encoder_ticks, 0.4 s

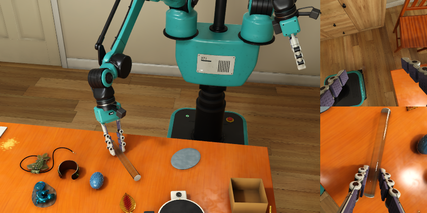R joints 18 65 127 17 79 -58, 750 -333 774, 27 22 -94, 63 -78 0, 24. L joints -4 20 106 -25 91 93, 569 251 1076, 0 42 -91, 100 0 0, 116. Torso joints 120. Camera 1697 -52 1659, -80 -11 -59, -14 99 0
2252,2790,3497,2244,2946,1384,24,2006,2276,3252,1764,3089,3111,116,120

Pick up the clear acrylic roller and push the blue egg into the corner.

2264,2742,3431,2229,2926,1454,0,2006,2276,3252,1764,3089,3111,116,120
